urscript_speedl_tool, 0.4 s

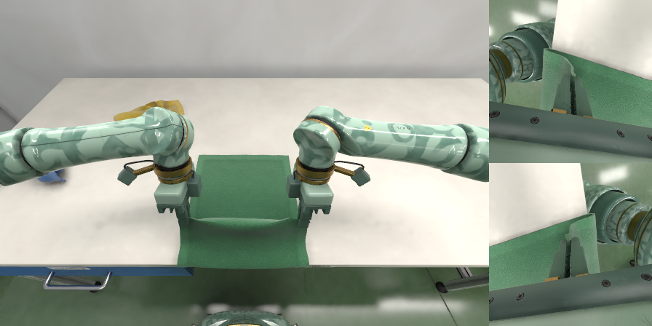R 132 441 182, 0 94 -35, 0 -35 -94, 4. L -134 442 186, 0 94 -34, 1 34 94, 4. Base. Head 0 52. Camera 1324, 0 79 62, 100 0 0

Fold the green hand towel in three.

speedl(in_tool([-0.001, -0.067, 0.032, -0.19, 0.01, -0.01]), a=5) # right
rq_move(247) # right
speedl(in_tool([-0.001, 0.067, 0.034, 0.19, 0.00, 0.00]), a=5) # left
rq_move(248) # left
set_base([0.000, 0.000, 0.000])
set_head([0.00, 0.00])
